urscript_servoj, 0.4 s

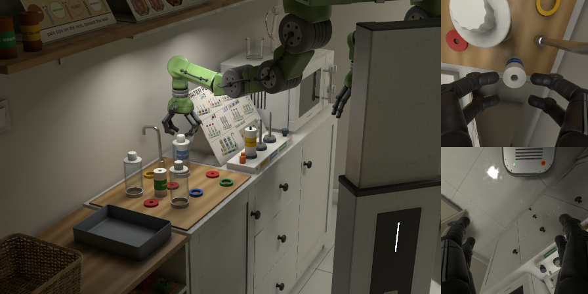R joints -13 -49 87 80 106 163 30, 366 -130 1032, 0 0 -100, 0 100 0, 126, tips 18 -74 147, 18 74 147, -18 74 147, -18 -74 147. L joints 27 32 27 34 142 115 -12, 578 455 927, 0 0 -100, 60 80 0, 40, tips 18 28 130, 18 -28 131, -18 -28 131, -18 28 131. Torso joints 806. Base. Camera -1525 891 1749, 89 -25 -38, -27 -96 -1
servoj([-0.2321, -0.8578, 1.5260, 1.3896, 1.8584, 2.8476, 0.5199]) # right
rq_move(0) # right
set_thumb([0.018, -0.074, 0.147]) # right
set_index([0.018, 0.074, 0.147]) # right
set_middle([-0.018, 0.074, 0.147]) # right
set_ring([-0.018, -0.074, 0.147]) # right
servoj([0.4782, 0.5582, 0.4782, 0.6014, 2.4775, 2.0043, -0.2098]) # left
rq_move(174) # left
set_thumb([0.018, 0.028, 0.130]) # left
set_index([0.018, -0.028, 0.131]) # left
set_middle([-0.018, -0.028, 0.131]) # left
set_ring([-0.018, 0.028, 0.131]) # left
set_torso([0.806])
set_base([0.000, 0.000, 0.0000])

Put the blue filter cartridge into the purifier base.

servoj([0.4756, 0.5661, 0.4702, 0.5987, 2.4809, 1.9976, -0.2035]) # left
set_middle([-0.018, -0.029, 0.131]) # left
set_ring([-0.018, 0.029, 0.131]) # left
set_base([0.000, 0.000, -0.0001])
